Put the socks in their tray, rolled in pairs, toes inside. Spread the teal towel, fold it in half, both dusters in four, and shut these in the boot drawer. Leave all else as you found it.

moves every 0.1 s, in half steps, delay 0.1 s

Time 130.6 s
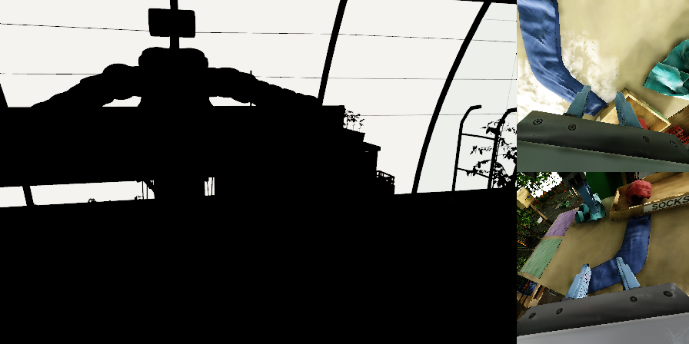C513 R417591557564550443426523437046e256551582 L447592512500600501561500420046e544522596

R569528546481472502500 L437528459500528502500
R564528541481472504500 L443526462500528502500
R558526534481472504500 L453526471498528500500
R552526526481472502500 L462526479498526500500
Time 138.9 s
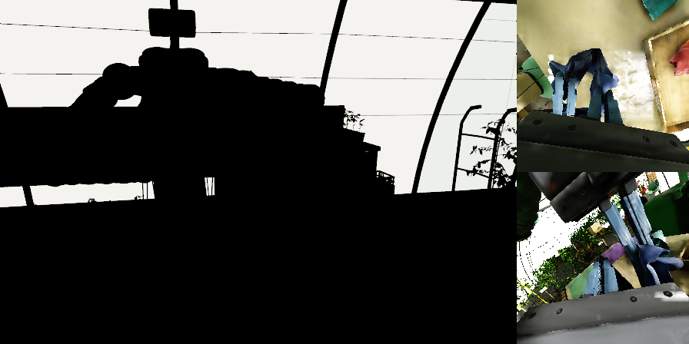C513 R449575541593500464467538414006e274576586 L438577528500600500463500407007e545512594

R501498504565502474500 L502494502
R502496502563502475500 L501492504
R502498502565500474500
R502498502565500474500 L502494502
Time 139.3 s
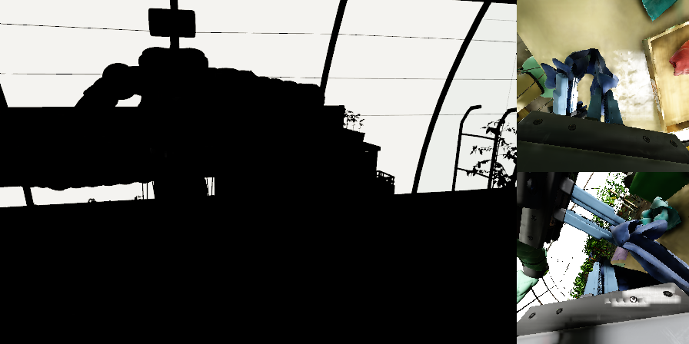C513 R449575541593500463478580444006e276583592 L438576529500600500464500407007e545512594

R502498502565500476500 L500494502
R502498502565500476500 L500492502
R502496502563500475500 L502492502
R501498504565500474500 L501490504
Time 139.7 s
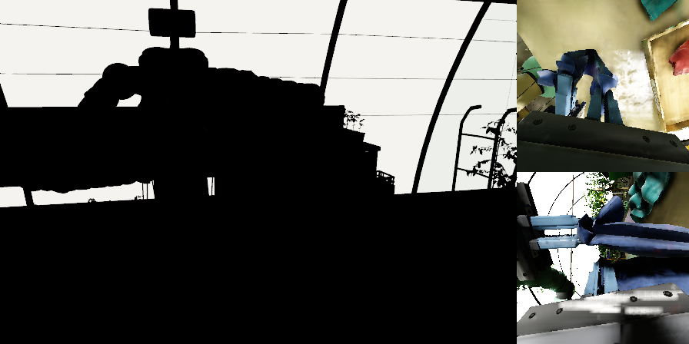C513 R449575541593500464498600494006e278590597 L438575528500600500464500407007e545511594

R501498504565500474500 L501486504
R502498502565500474500 L501484504
R502496502565500476500 L501484504
R502498502565500476500 L501484504
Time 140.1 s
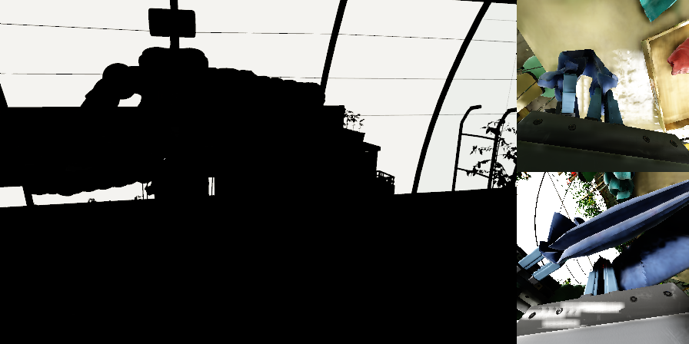C513 R449575541593500464516589542006e280595602 L438572529500600500464500407007e546510595

R500498502565500474500e520528521 L499484504
R502500502565500474500 L499484504
R502496502563500475500 L499484504e495492495
R502496502565500476500 L502482502
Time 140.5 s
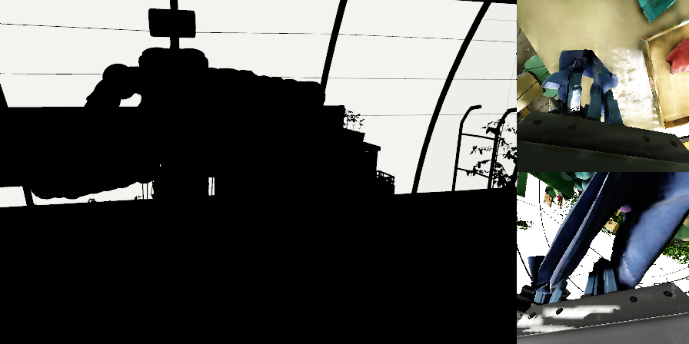C513 R449575541593500464529560574006e283600607 L438570529500600500463500407007e546509594

R500498502565500474500 L502482502
R501498504565500474500 L501484504
R502498502561500477500 L501486504
R502496502538500486500
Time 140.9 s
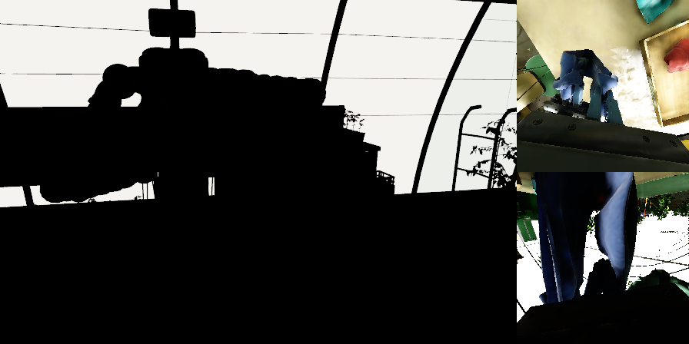C513 R449575541593500464536512593006e287606614 L438567529500600500464500407007e546507594

L500494502
hold
hold
hold
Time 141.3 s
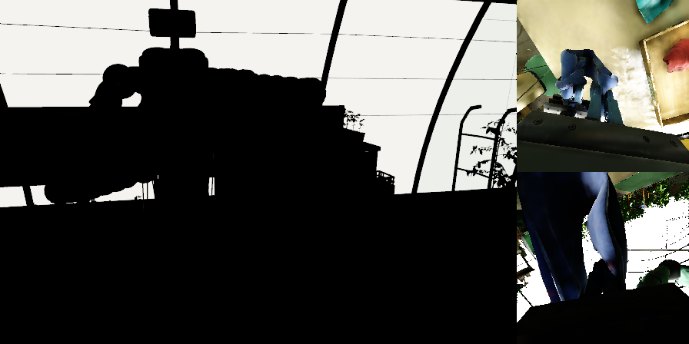C513 R449576541593500464536500593006e290609617 L438566529500600500464500407007e546506594

hold
R501496504
L499498504
R499496504
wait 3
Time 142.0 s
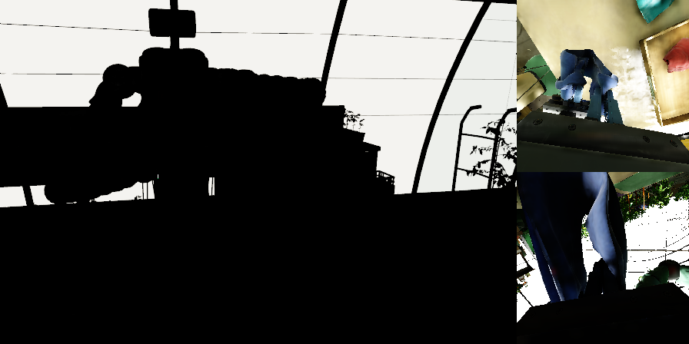C513 R449575541593500464536501593006e290609617 L438566530500600500464500407007e546506594

hold
R502498502523500491500 L500492502
R502496502543500483500e533526528 L499488504
R501496504552500479500 L499486504
R501496504551500481500 L501486504
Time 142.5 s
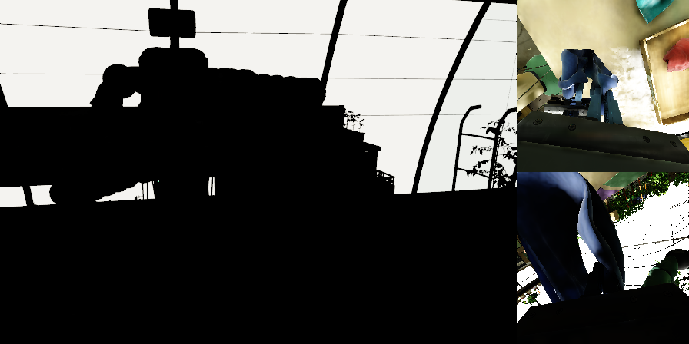C513 R449575541593500464535479591006e293612621 L438565530500600500464500407007e546506594

R500500502551500481500 L501486504
R500498502552502479500 L500486502
R500498502552502479500 L500486502
R502496502552500479500 L499486504
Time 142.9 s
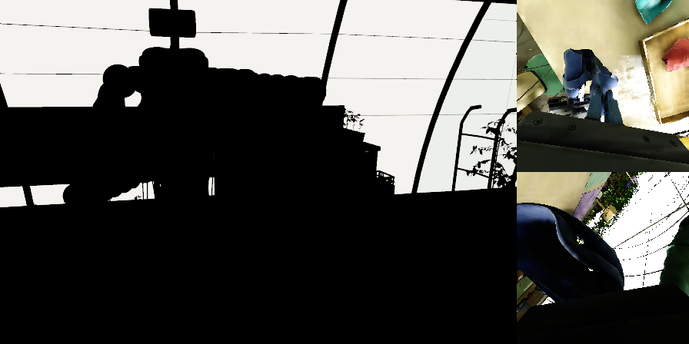C513 R449575541593500464528437573006e304620633 L438563530500600500464500407007e546505594

R500496502551500481500 L499486504
R500498502550500480500 L497486503
R500498502550500478500 L497486503
R500498502552500479500 L497486503
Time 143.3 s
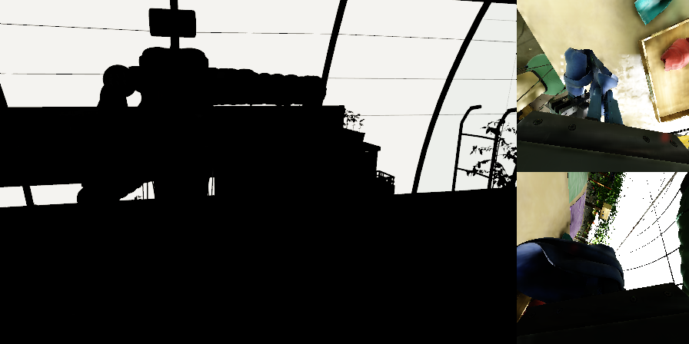C513 R449575541593500464517412544006e313625641 L438560530500600500464500407007e546504594

R500498502551500481500 L499486504
R500496502551500481500 L499486504
R500496502551500481500 L499488504
R500496502552500479495 L497488503
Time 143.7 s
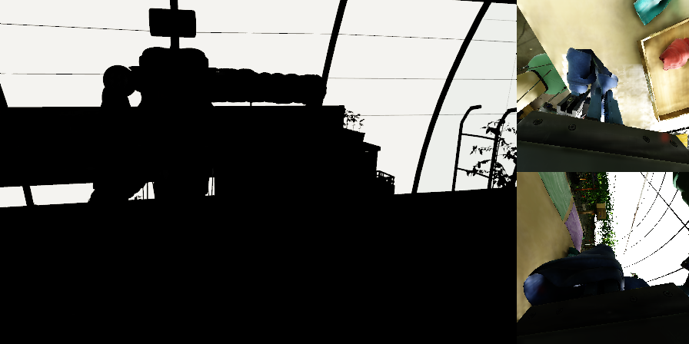C513 R449575541593500464503400507006e324629649 L438558531500600500464500407007e546503594

R500496502552502479500e565512531 L497488503
R500498502551502481500 L497486503
R500498502551500481500 L497486503
R498496502552500479500 L497486503
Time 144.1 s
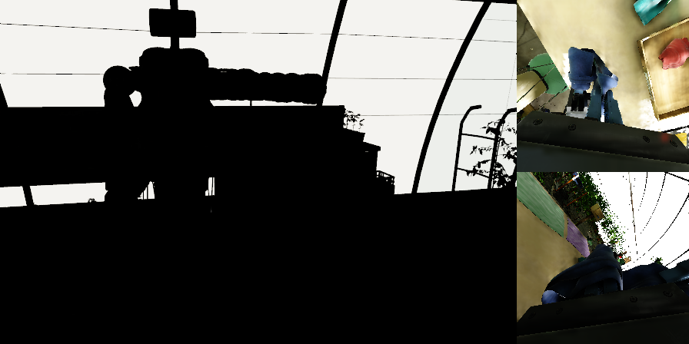C513 R449575541593500464488406469004e337631656 L437556531500600500464500407007e546502594

R498498502552500479500 L497488503
R498498502552500479500 L497488503
R498496502550500480500e563500522 L497486503
R500496502551500481500 L497486503
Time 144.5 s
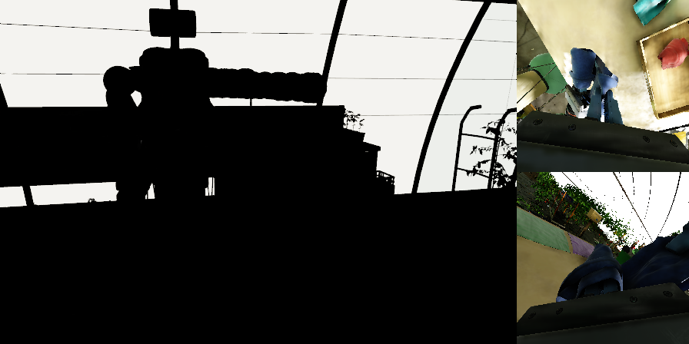C513 R449575541593500464477424440004e345632661 L437554531500600500464500407007e546501594

R498498502552500479500 L497486503
R498498502552500479500 L495488503
R498498502552502479500e541496509 L496488501
R498496502549500482500e508498494 L496488501
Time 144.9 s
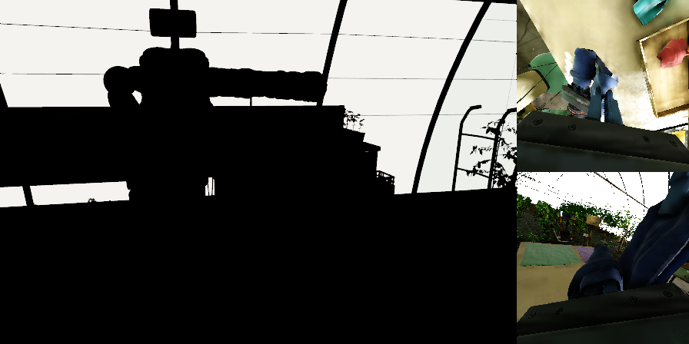C513 R449575541593500464467460415004e359631668 L437552531500600500463500407007e546500594

R498496502531500489500e491500486
hold
hold
L499496504
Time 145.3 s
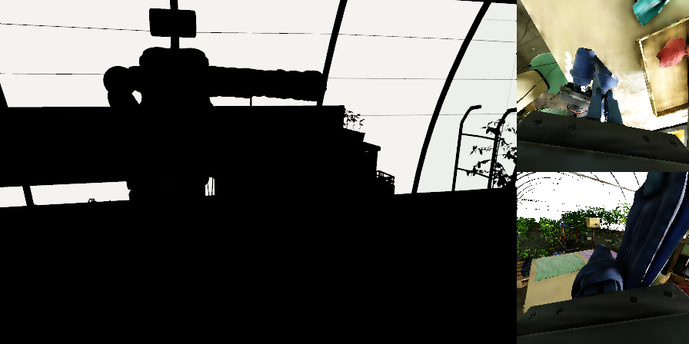C513 R449575541593500464465474410004e358631667 L437551531500600500464500407007e546499594

hold
hold
R496498501500500498500 L496498501
R494498501 L494498501
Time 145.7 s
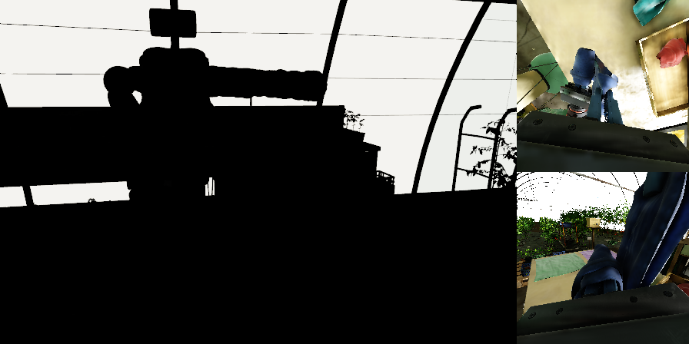C513 R449575541593500464465474410004e358631667 L437551532500600500464500407007e546499594

hold
hold
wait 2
L498496502
hold
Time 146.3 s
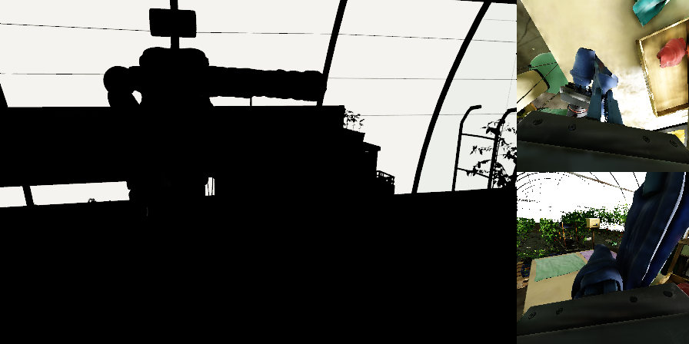C513 R449575541593500464465474410004e357631667 L437551531500600500464500407007e546499594

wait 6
L504494511
L512490521
L515490526e517492514
L515492526e515496514
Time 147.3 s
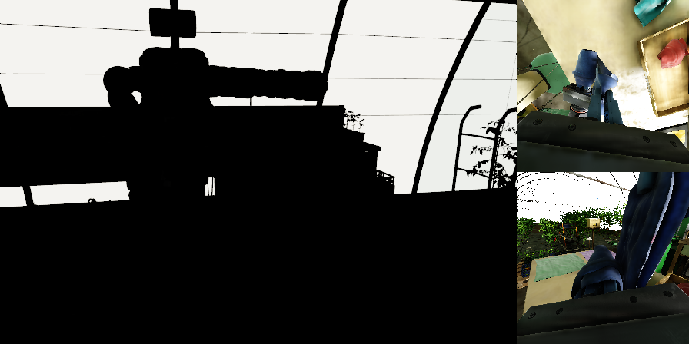C513 R449575541593500464465474410004e357631667 L439550534500600500464500407007e549498596

L515494526
L515494526
L514500528
L514500528
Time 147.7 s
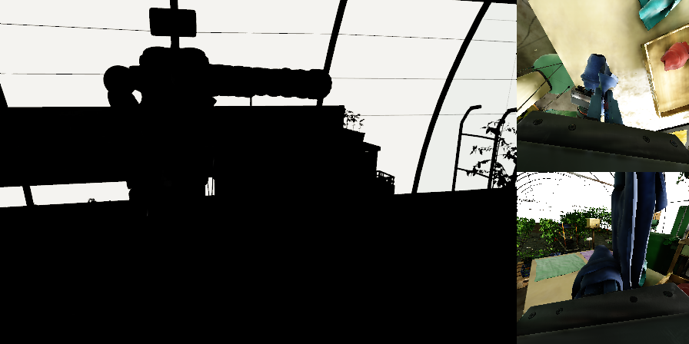C513 R449575541593500464465474410004e357631668 L442549539500600500463500407007e552498599

L514504530
L516508530
L514510528
L512510527
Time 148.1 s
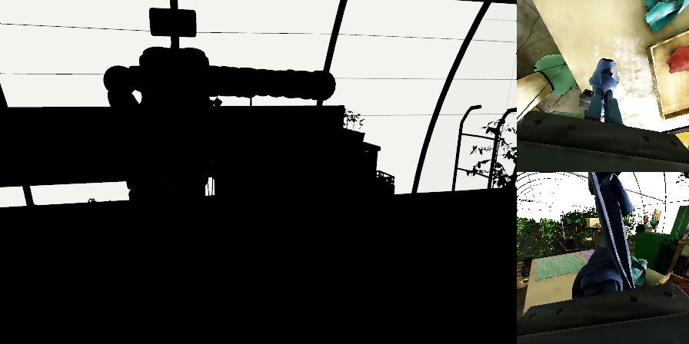C513 R449575541593500464465474410004e357631667 L446551544500600500464500407007e556499603

L513510525
L513512523
L510514521
L510516521
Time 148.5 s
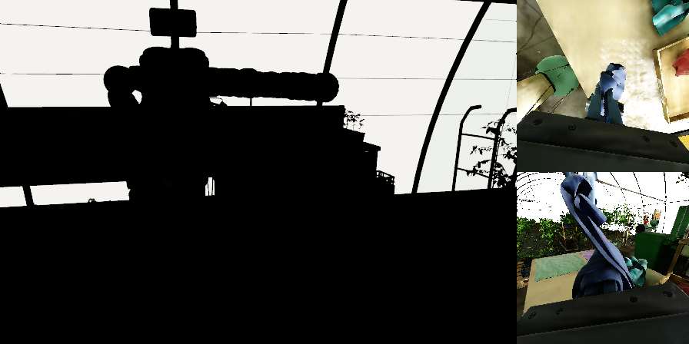C513 R449575541593500464465474410004e357631667 L449554550499600500463500407007e561502608

L510518521
L509518516
L505520515e505510507
L505518513e505508507
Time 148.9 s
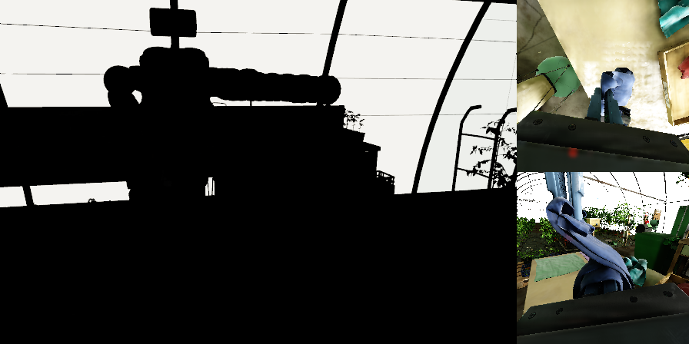C513 R449575541593500464465474410004e357631667 L452558553499600500464500407007e563503611

L505518513e505508507
L504520511
L502522509
L503520507
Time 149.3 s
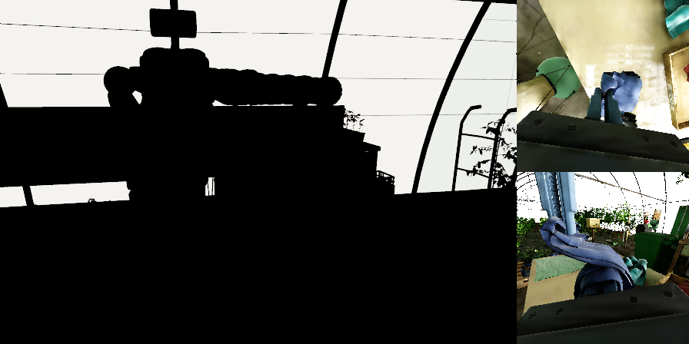C513 R449575541593500464465474410004e357632667 L453564556499600500464500407007e565505613

L501522504
L499524504
L498524502
L498522502
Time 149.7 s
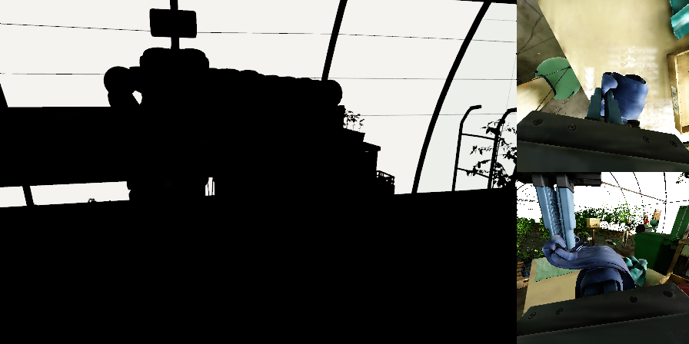C513 R449575541593500464465474410004e357631667 L454569556500600500463500407007e565508614

L498512502
hold
hold
hold
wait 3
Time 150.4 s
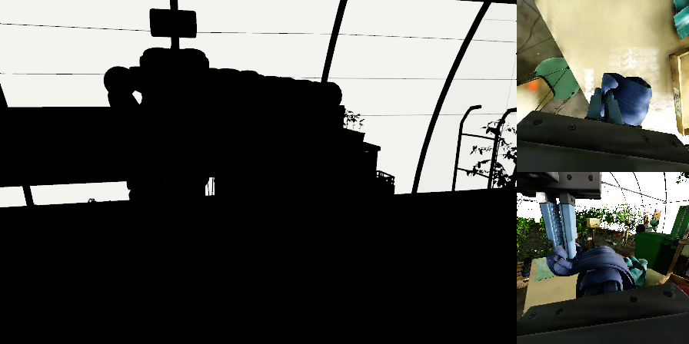C513 R449575541593500464465474410004e357631667 L454571556499600500463500407007e565509614

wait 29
L498500502498500500500
L498508502489500504500
L498518502477500509500
R498496502 L498520500471500512500
L497516497469500511500
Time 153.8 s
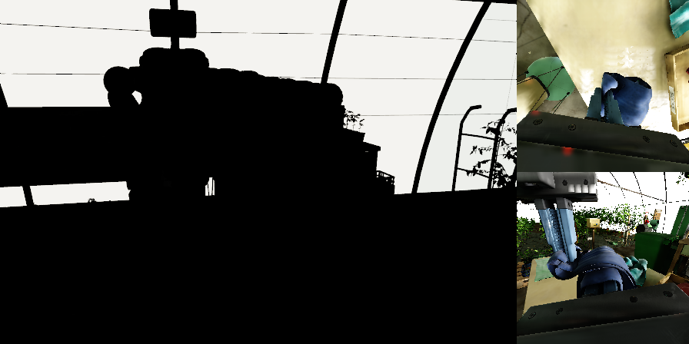C513 R449575541593500464465474410004e357631667 L454574556496600492464491407007e567511617

L495514497471500510500
L493512494474500508500
L495512493475500509500
L495508495477500509505
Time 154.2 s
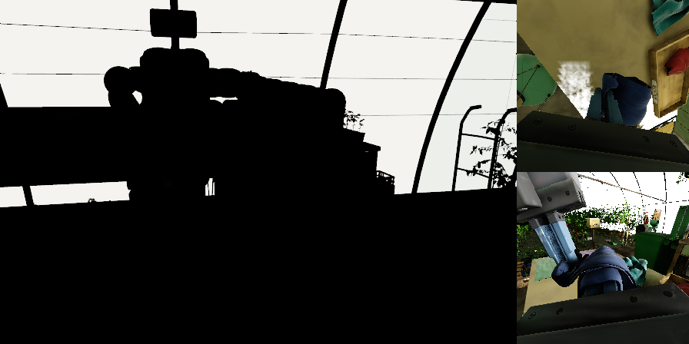C513 R449575541593500464465474410004e357631667 L453578554488594469466467412007e573518626

L496504499484500507500
L498500502493500503511
L499500504
L499500506500500500510
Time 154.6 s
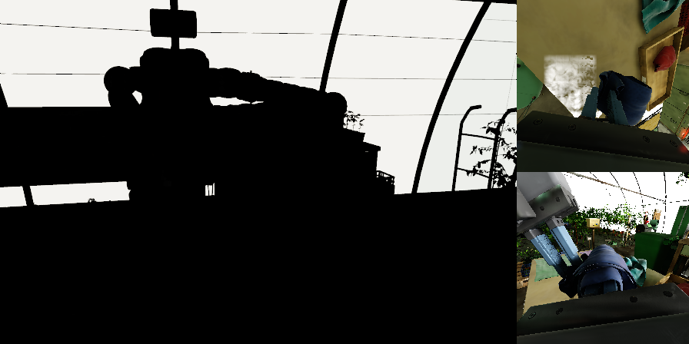C513 R449575541593500464465474410004e357631667 L453579554484590460467457416018e574520629

L498500508
L500498508500500498506
L506496518e508492510
L511492525500500500506
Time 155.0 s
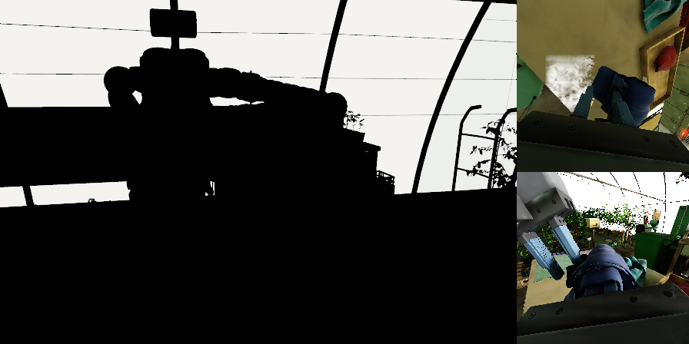C513 R449575541593500464465474410004e357631667 L453579555485591461467458416034e574520630

L514488530
L513486525500500500510
L511476517
L507466506498500500510
